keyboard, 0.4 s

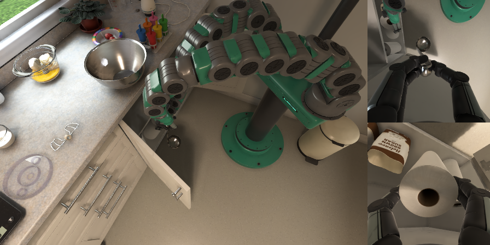R -227 1159 672, -52 85 2, 2 3 -100, 88, tips 0 -54 146, 12 51 147, -12 52 146. L -99 778 425, 13 99 11, 87 -6 -50, 1, tips 0 9 144, 12 -9 146, -12 -9 146. Camera 1395, -3 87 50, 100 4 0

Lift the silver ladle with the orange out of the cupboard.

R> a7 f1 w4 x15 L> a5 r21 s1 i1 e6 j1 x1 thumb 0 -2 -1 index 0 2 0 middle 0 1 0
